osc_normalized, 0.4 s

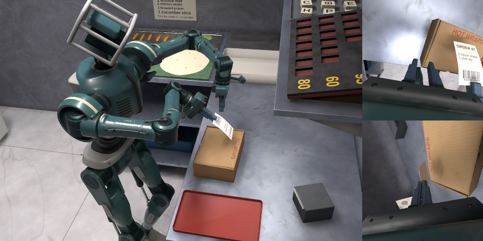R 406 164 1084, 78 17 -60, -59 -13 -80, 0. L 400 288 1053, 2 -14 -99, 20 -97 14, 25. Base. Camera 885 -1061 2128, -36 69 -62, 91 41 -6

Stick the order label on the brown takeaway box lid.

[0.000, 0.000, 0.000, 0.000, 0.000, 0.000, 0.99, 0.000, 0.000, 0.000, 0.000, 0.000, 0.000, 0.54, -0.045, -0.018, -0.106]
